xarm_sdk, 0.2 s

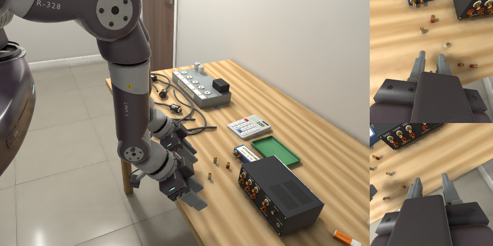R 492 -106 101, 64 -9 -76, -14 -99 0, 44. L 534 87 58, 64 -14 -76, -21 -98 0, 27. Camera 314 -551 637, 24 79 -56, 96 -26 5
right.set_servo_cartesian([492.4, -106.4, 101.4, -179.7, -40.2, -8.4])
right.set_gripper_position(394)
left.set_servo_cartesian([534.3, 86.9, 58.1, -179.9, -40.7, -12.5])
left.set_gripper_position(246)

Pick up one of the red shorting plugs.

left.set_servo_cartesian([547.8, 85.2, 59.6, -179.9, -40.7, -12.4])
left.set_gripper_position(228)
